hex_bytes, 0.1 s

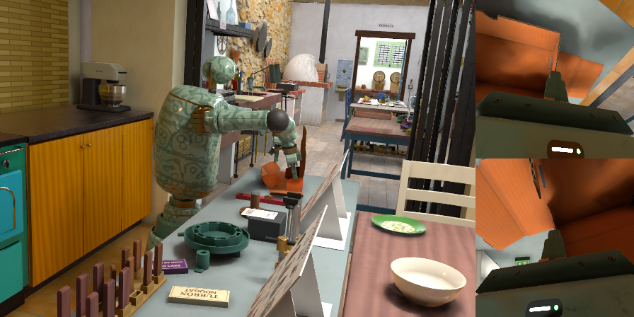R 299 514 2088, 28 95 16, 4 -18 98, 0. L 231 492 2337, 0 100 1, 7 -1 100, 0. Base. Camera 1372, 1 21 98, 100 -7 0

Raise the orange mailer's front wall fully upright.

800800800800800800FFF77A802844800800800FFF800800800
